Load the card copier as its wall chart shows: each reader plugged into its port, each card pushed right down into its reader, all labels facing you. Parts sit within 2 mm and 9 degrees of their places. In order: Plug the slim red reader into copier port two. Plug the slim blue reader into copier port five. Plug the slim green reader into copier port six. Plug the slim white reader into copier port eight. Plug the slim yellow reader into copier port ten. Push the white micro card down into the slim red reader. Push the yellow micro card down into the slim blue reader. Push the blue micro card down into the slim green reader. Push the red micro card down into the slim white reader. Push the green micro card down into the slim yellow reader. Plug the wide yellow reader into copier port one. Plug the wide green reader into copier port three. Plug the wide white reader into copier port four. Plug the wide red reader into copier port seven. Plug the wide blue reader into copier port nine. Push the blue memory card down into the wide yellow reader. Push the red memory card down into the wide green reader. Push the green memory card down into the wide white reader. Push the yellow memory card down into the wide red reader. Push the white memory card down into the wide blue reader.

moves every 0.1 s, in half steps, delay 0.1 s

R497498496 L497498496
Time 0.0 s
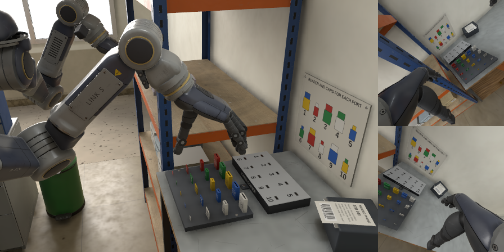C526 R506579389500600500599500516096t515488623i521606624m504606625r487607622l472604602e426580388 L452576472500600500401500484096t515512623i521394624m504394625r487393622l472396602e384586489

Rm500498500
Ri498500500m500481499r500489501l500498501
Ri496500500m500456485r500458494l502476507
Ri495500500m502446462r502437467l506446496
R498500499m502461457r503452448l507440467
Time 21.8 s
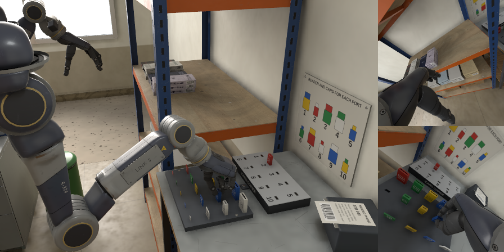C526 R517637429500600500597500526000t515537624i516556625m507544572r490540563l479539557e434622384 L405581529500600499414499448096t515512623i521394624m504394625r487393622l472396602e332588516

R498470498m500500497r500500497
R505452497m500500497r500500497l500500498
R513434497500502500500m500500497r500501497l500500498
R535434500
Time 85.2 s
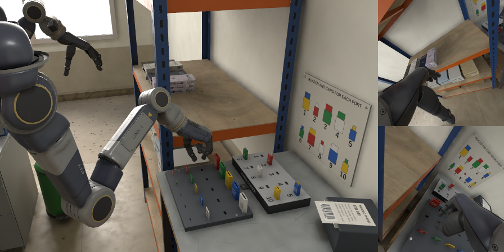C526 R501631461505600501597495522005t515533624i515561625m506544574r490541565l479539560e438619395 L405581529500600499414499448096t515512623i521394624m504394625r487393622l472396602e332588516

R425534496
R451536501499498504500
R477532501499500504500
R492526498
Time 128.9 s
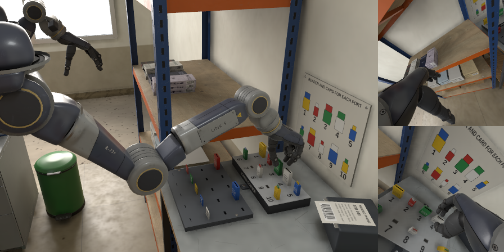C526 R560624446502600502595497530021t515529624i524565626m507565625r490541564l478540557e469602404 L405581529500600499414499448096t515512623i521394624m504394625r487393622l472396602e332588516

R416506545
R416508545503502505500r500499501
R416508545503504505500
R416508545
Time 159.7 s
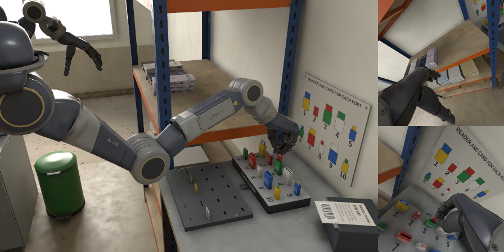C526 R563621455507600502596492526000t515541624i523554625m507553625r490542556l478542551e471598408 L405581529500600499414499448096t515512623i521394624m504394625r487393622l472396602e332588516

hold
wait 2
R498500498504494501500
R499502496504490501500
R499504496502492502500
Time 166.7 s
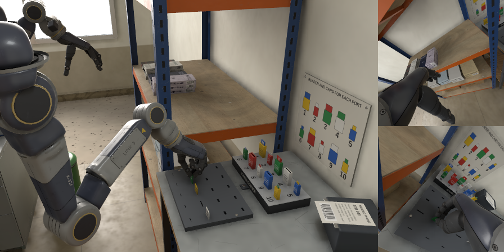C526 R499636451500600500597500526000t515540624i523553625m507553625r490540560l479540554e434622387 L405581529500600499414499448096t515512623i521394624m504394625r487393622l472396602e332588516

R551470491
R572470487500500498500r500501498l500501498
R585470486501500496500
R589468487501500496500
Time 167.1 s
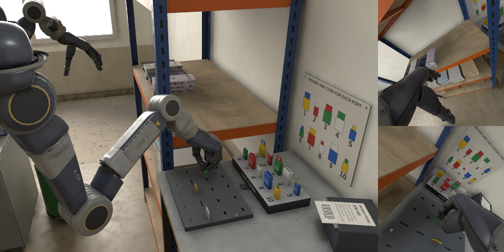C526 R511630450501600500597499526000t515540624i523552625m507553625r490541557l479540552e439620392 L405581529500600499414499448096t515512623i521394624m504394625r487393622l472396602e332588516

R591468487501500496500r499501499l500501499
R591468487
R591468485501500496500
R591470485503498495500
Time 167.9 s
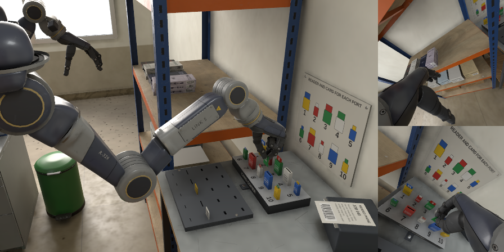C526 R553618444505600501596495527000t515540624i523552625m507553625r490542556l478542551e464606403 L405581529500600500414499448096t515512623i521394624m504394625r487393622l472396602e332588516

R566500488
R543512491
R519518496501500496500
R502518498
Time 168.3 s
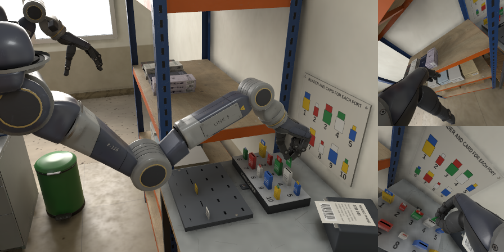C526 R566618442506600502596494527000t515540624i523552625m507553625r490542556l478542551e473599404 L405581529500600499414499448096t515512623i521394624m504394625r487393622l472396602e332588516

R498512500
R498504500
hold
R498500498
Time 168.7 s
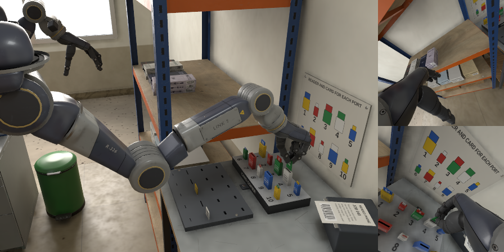C526 R566621443507600502596492527000t515540624i523552625m507553625r490542556l478542551e472600404 L405581529500600499414499448096t515512623i521394624m504394625r487393622l472396602e332588516

hold
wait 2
R500500498501502504500
R500502498500504508500
R501504496501504506500
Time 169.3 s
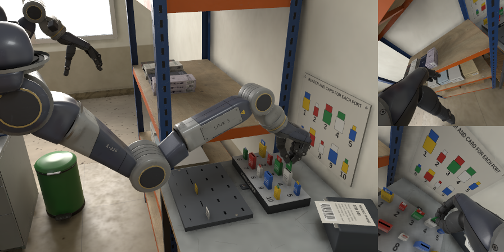C526 R566621443505600502596494526000t515540624i523552625m507553625r490542556l478542551e472600404 L405581529500600499414499448096t515512623i521394624m504394625r487393622l472396602e332588516

R499508496
R498508498
R498508498
R498506498
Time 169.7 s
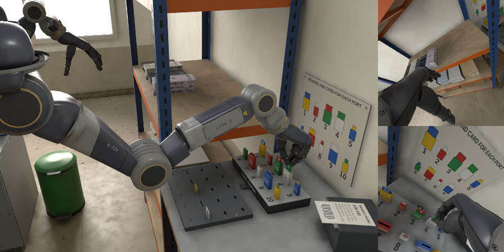C526 R567623442503600502597496525000t515540624i523552625m507553625r490542556l478542551e473599404 L405581529500600499414499448096t515512623i521394624m504394625r487393622l472396602e332588516

hold
hold
hold
R498508498
R498518498
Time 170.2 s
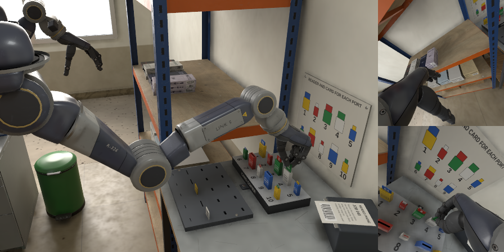C526 R567624442503600502597496525000t515540624i523552625m507553625r490542556l478542551e473599404 L405581529500600499414499448096t515512623i521394624m504394625r487393622l472396602e332588516

R498518498
R500512498
R500506498
R498504498
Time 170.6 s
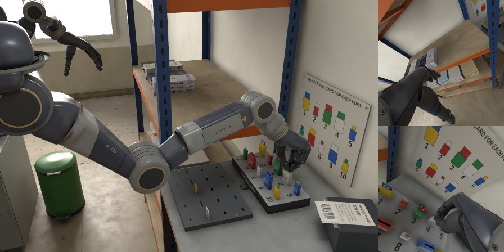C526 R567627442503600502597496525000t515540624i523552625m507553624r490542556l478542551e472600403 L405581529500600499414499448096t515512623i521394624m504394625r487393622l472396602e332588516

hold
hold
R498502498500500502500t501506498i500497499m499497499
R498500498t500501500i500501500m500500501
Rt500499500i500502500m500501500
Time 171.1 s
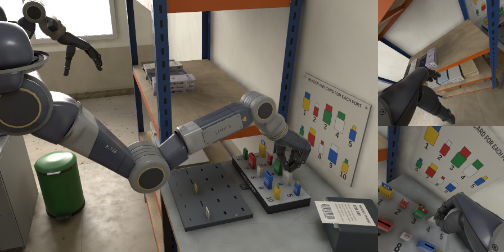C526 R567627442503600502597496525000t515540624i523552625m507553625r490542556l478542551e472600403 L405581529500600499414499448096t515512623i521394624m504394625r487393622l472396602e332588516

R498500498t500497500i500503500m501503500
Rt500497500i500504500m500504500
R498498498t500497500m500504500
R498496498i500504500m500504500r500499504l500499503
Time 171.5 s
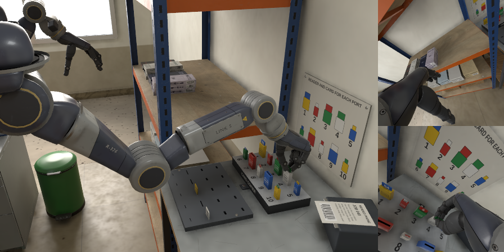C526 R567627442503600502597497525004t515537624i523556625m507556625r490542556l478542551e472600404 L405581529500600499414499448096t515512623i521394624m504394625r487393622l472396602e332588516

R498494498t500498500m500503500
R498490498r501498504l501497504
R498484498i500501500m499501500r500499505l501499504
R497478497t501499500l501499504
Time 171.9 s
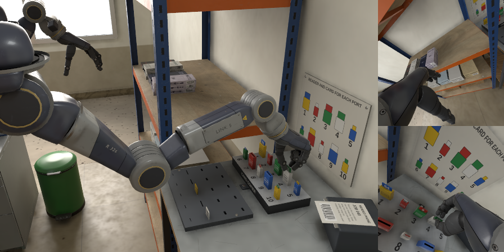C526 R566626442503600502597497525011t514534624i523560625m507560625r490540561l479539555e472600404 L405581529500600500414499448096t515512623i521394624m504394625r487393622l472396602e332588516

R486474497r500501503
R460482495r500500502l500500502
R436496494r500500502e459534501
R418506492500498502500
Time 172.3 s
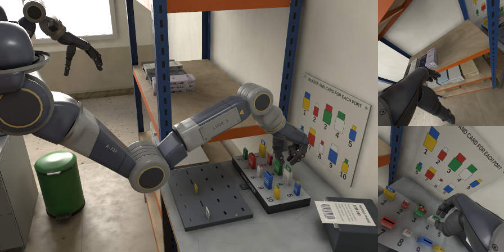C526 R563622442503600502597497525012t515533624i523560625m506560625r490540565l479539559e470601404 L405581529500600499414499448096t515512623i521394624m504394625r487393622l472396602e332588516

R408514492
R406518491498500502500
R408520492
R408520492499500504500
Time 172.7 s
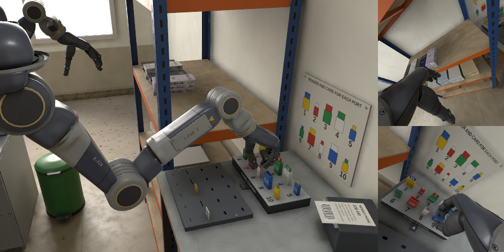C526 R541625441503600501597497525012t515533624i523560625m506560625r490540566l479539559e453614399 L405581529500600499414499448096t515512623i521394624m504394625r487393622l472396602e332588516

R408520492
R408520492
R408522492
R408522492497500503500
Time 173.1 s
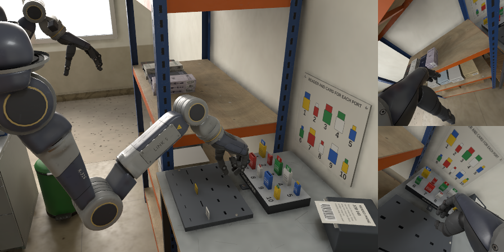C526 R520629440502600501597498525012t515533624i523560625m506560625r490540566l479539559e440620391 L405581529500600499414499448096t515512623i521394624m504394625r487393622l472396602e332588516

R412524491
R430526493
R452528496
R476526497
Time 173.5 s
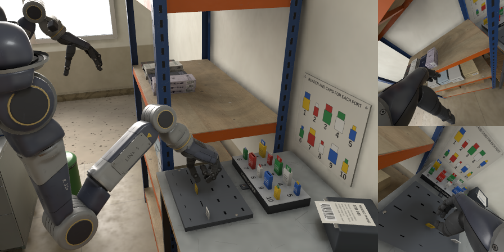C526 R504634439501600500597499525012t515533624i523560625m506560625r490540566l479539559e431622384 L405581529500600499414499448096t515512623i521394624m504394625r487393622l472396602e332588516

R495522497
R500516498
R500508498
hold
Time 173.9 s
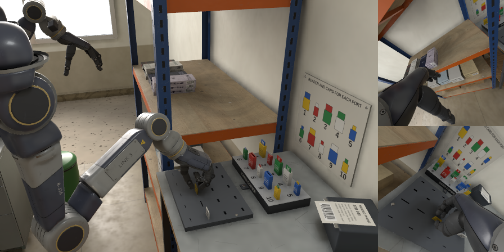C526 R502639439500600500597500525012t515533624i523560625m506560625r490540566l479539559e428623380 L405581529500600499414499448096t515512623i521394624m504394625r487393622l472396602e332588516

R498500498
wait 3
Rt500503500i500496500m500496500
hold
Rt500503500i500496500m500496500
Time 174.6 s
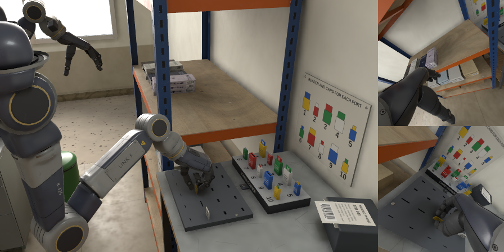C526 R501639439500600500597500525009t515535624i523558625m506558625r490540566l479539559e428623380 L405581529500600499414499448096t515512623i521394624m504394625r487393622l472396602e332588516

Rt500503500i500496500m500496500
Rt500503500i500496500m500496500
Rt500503500i500495500m500496500
Rt499501500m500497500
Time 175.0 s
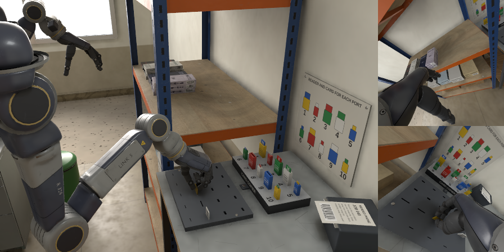C526 R501639439500600500597500525001t516538624i524554625m506554625r490540566l479539559e428623380 L405581529500600499414499448096t515512623i521394624m504394625r487393622l472396602e332588516

Rt500504499i500499499m500499499r500500499
Rt501510497i499497498m500497498r500500497l500500498
Rt502514495i498495498m500495497l501500497
R498496498i498495498r500500497
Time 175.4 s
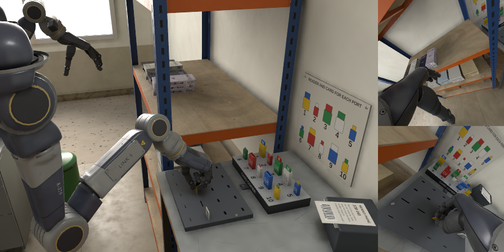C526 R502639439500600500597500525000t515539624i524553625m506553625r490540565l478539559e428623380 L405581529500600499414499448096t515512623i521394624m504394625r487393622l472396602e332588516

R498490498i498493498m499493497r500500497l501501497
R502480498t501512496i499493497r500500497
R510474502r500500497l500500498
R526468512r500501497l500500498
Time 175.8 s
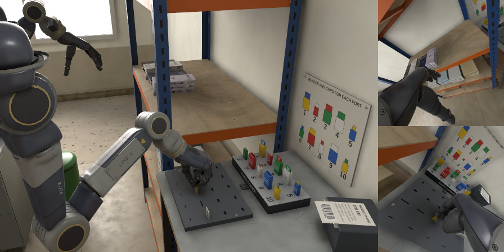C526 R502636439500600500597500525000t516540624i523552625m506552625r490540560l479540555e430623382 L405581529500600499414499448096t515512623i521394624m504394625r487393622l472396602e332588516

R546468524500498498500
R564466537t501513495r500501498l500501498
R575464541501500496500
R580462544
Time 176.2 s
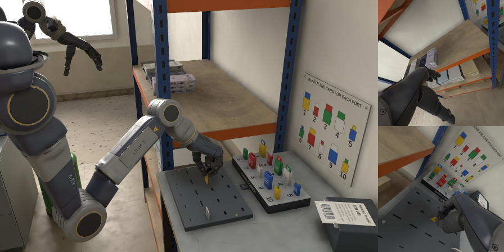C526 R511630444501600500597499526000t516540624i524552625m506552625r490541558l479540553e438620391 L405581529500600500414499448096t515512623i521394624m504394625r487393622l472396602e332588516

R582462545503500495500r499501499l500501499
R582464545
R582466547503500495500
R575472541r500501499
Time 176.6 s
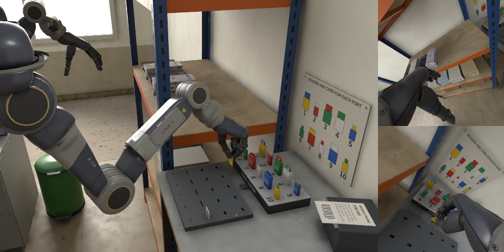C526 R530622455503600501597497526000t516540624i524552625m506552625r490542557l478541551e452613403 L405581529500600499414499448096t515512623i521394624m504394625r487393622l472396602e332588516

R560482534501500496500
R542494524
R522506511
R510512502
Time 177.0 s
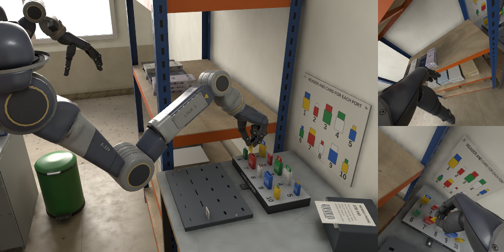C526 R544618463505600501596495526000t516540624i524552625m506552625r490542556l478542551e462604411 L405581529500600499414499448096t515512623i521394624m504394625r487393622l472396602e332588516

R502510498
R498506498502500498500
R498502498
hold
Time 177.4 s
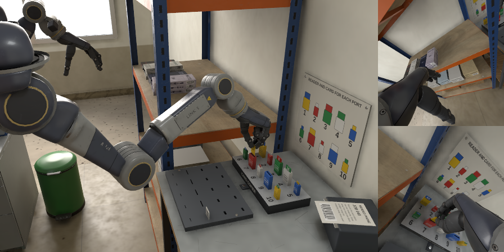C526 R545620464506600502596494526000t516540624i524552625m506552625r490542556l478542551e462604410 L405581529500600499414499448096t515512623i521394624m504394625r487393622l472396602e332588516

hold
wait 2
R501500496497494503500
R503502497496488507500
R502500498499490506500
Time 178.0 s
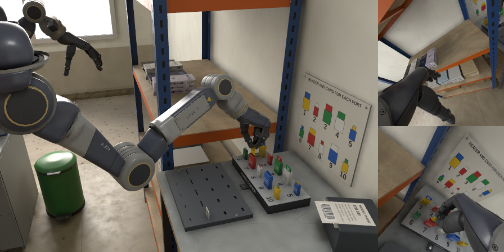C526 R545621464505600501596495528000t516540624i524552625m506552625r490542556l478542551e462604410 L405581529500600499414499448096t515512623i521394624m504394625r487393622l472396602e332588516

R500500498
R501504496
R499508496
R498510498
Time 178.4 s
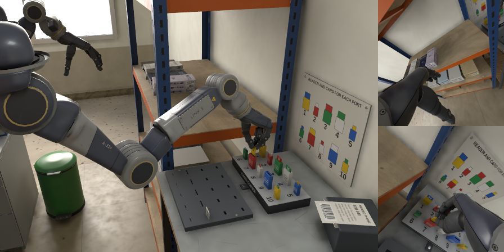C526 R546621464502600501595497532000t516540624i524552625m506552625r490542556l478542551e464603410 L405581529500600499414499448096t515512623i521394624m504394625r487393622l472396602e332588516

R498508498
R500504498
hold
hold
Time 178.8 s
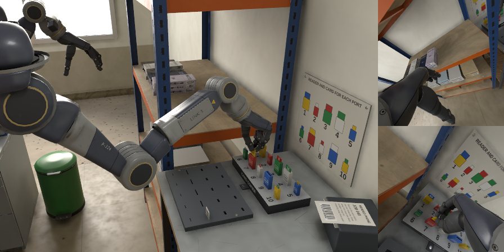C526 R546623464502600501595498532000t516540624i524552625m506552625r490542556l478542551e463604410 L405581529500600499414499448096t515512623i521394624m504394625r487393622l472396602e332588516

hold
R498508498
R498518498
R499520496
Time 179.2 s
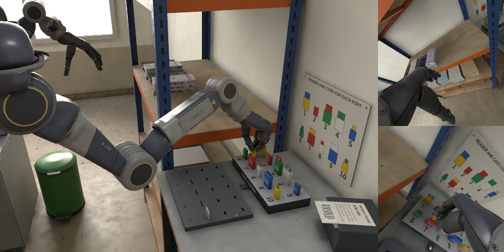C526 R546624464503600501595497532000t516540624i524552625m506552625r490542556l478542551e463604410 L405581529500600499414499448096t515512623i521394624m504394625r487393622l472396602e332588516

R499514496
R498508498
hold
R501504496500500502500
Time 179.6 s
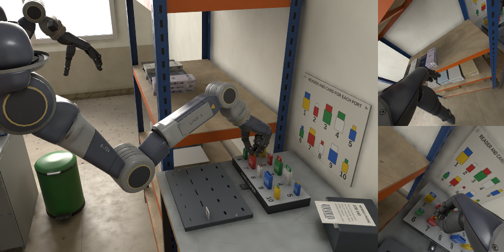C526 R546627464503600501595497532000t516540624i524552625m506552625r490542556l478542551e462605409 L405581529500600499414499448096t515512623i521394624m504394625r487393622l472396602e332588516

hold
hold
R499502496t501510497i499495499m500496498
R499500496t500503499i500498499m500499499
R498500498t500499500i500501500m500501500
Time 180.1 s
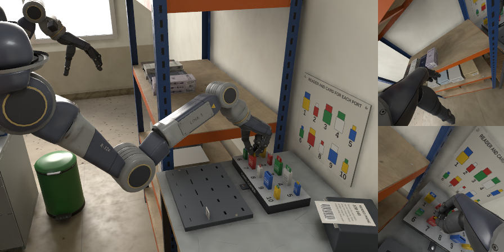C526 R546627464502600501595498532000t516539624i524552625m506552625r490542556l478542551e462604409 L405581529500600499414499448096t515512623i521394624m504394625r487393622l472396602e332588516

R498500498t500498500i500502500m500502500
Rt500497500i500503500m500503500
Rt500496500i500504500m500504500
R498496498t500496500i500505500m500506500r500500503l500498504
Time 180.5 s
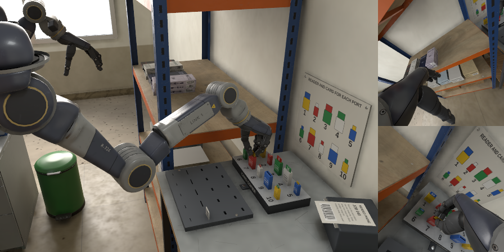C526 R546627464502600501595498532004t516536624i524555625m506555625r490542556l478542551e462604409 L405581529500600499414499448096t515512623i521394624m504394625r487393622l472396602e332588516

R500494498t500498500i500504500r500499504l500499503
R500490498i500503500r500498507l501498506
R499484496r500500504l501499504
R496476491m500501500r500500503l501499504
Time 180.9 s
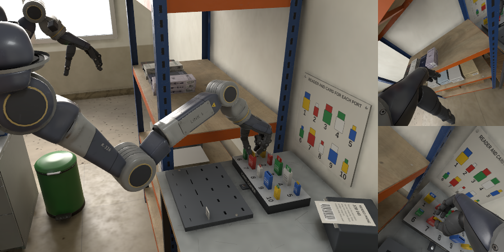C526 R546626464502600501595498532012t515534624i524560625m506560625r490541562l478539556e463604410 L405581529500600499414499448096t515512623i521394624m504394625r487393622l472396602e332588516

R489474483r500500502
R472484461500502500500
R457500437r500500502l500500501
R445510422500502502500r500499501
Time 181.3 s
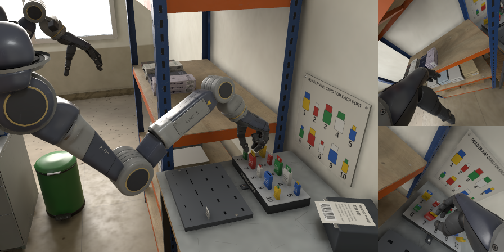C526 R541622458502600500595498531012t516534624i524561625m506561625r490541565l479539559e461606408 L405581529500600499414499448096t515512623i521394624m504394625r487393622l472396602e332588516

R439518415500504502500r500499501
R437522414500504502500
R437524414
R439524415500502502500
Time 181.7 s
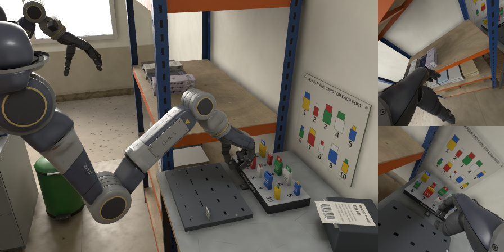C526 R528626440502600501596498529012t516534624i524561625m506561625r490540566l479539560e449616397 L405581529500600499414499448096t515512623i521394624m504394625r487393622l472396602e332588516

R439526413500504502500
R437526412499504504500
R440526417
R453528434500502502500
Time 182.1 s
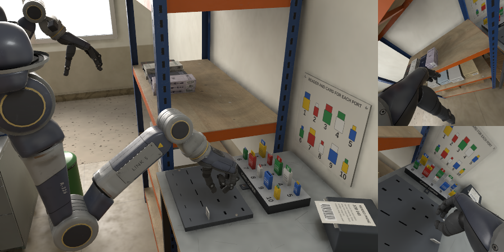C526 R513632419500600501596499527012t516534624i524561625m506561625r490540566l479539560e430623381 L405581529500600499414499448096t515512623i521394624m504394625r487393622l472396602e332588516

R465530453
R483528476
R496524491
R498516498
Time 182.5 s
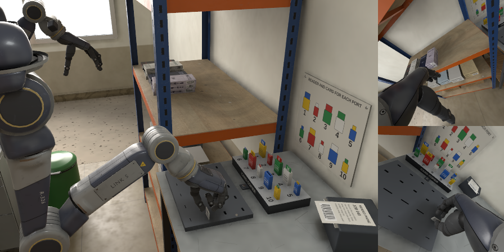C526 R508637413500600500597500526012t516534624i524561625m506561625r490540566l479539560e422623375 L405581529500600500414499448096t515512623i521394624m504394625r487393622l472396602e332588516

R498508498
R498504498
hold
hold
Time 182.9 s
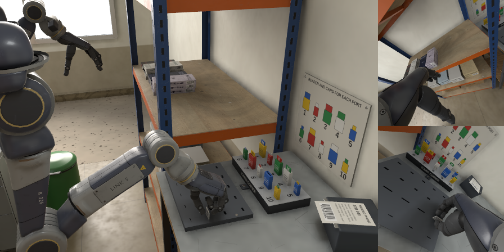C526 R508639413500600500597500526012t516534624i524561625m506561625r490540566l479539560e421623374 L405581529500600499414499448096t515512623i521394624m504394625r487393622l472396602e332588516

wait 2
Rt499504500i500495500m500496500
hold
Rt500504500i500495500m500496500
Rt500504500i500495500m500496500
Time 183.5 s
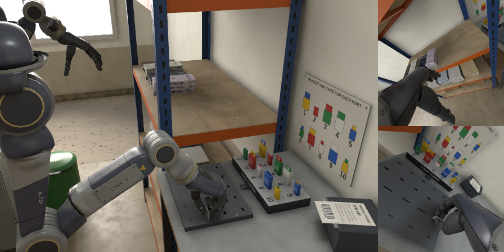C526 R508639413500600500597500526005t515537624i524556625m506557625r490540566l479539560e421623374 L405581529500600499414499448096t515512623i521394624m504394625r487393622l472396602e332588516

Rt500504500i500495500m500496500
Rt500504500m500495500
Rt500502499i499498499m500499499
Rt501508497i498496498m500498498r500500498l500501498
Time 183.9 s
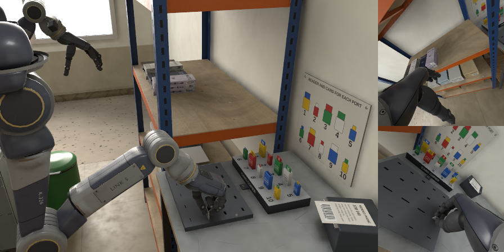C526 R508639413500600500597500526000t515539625i525553626m506553626r490540566l479539560e421623374 L405581529500600499414499448096t515512623i521394624m504394625r487393622l472396602e332588516

Rt502514495i498494497m499496497r500500497l501500497
Rt502514495i498493497m499495497r500500497l501501497
R500496498i498492497r500500497l501501497
R500490498r500500497
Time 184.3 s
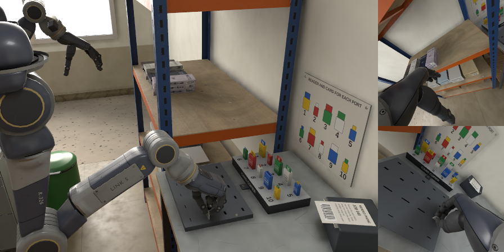C526 R508639413500600500597500526000t515541624i524553625m506554624r490540563l479540556e421623374 L405581529500600499414499448096t515512623i521394624m504394625r487393622l472396602e332588516

R502480500m500494498r500500497l500500498
R507472504r500500497l500500498
R524468511
R546468524500500498500t501513495r500501498l500501498
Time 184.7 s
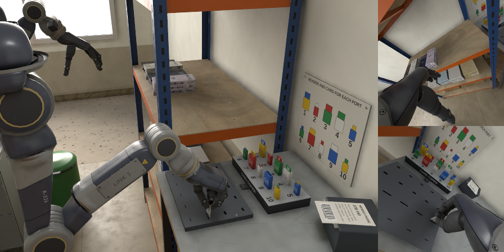C526 R510635414500600500597500526000t515540624i524552625m506553625r490540559l479540553e424623376 L405581529500600500414499448096t515512623i521394624m504394625r487393622l472396602e332588516

R566468535
R576464544501500496500
R580462546r500501499l500501499
R580462544501500496500
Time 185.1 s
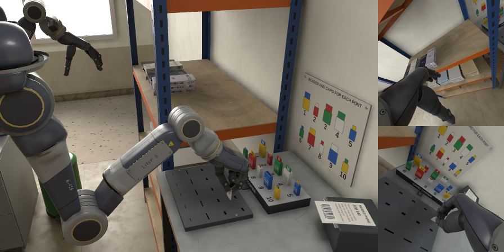C526 R525627423502600501597498526000t515541624i524552625m506553625r490541557l478541552e439621387 L405581529500600499414499448096t515512623i521394624m504394625r487393622l472396602e332588516

R580464544501498494500
R582466547501498494500r499501499
R575472541
R562482534501500496500
